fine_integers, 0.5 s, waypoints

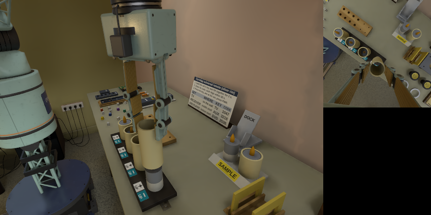R 451 -785 213, 0 1 -100, 47 -88 -1, 57. Base. Camera 324 -1138 430, 38 82 -42, 89 -44 -6
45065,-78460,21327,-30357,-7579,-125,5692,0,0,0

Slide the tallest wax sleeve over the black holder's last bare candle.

45062,-78475,18713,-30479,-7597,-11,5502,-4,-6,-1
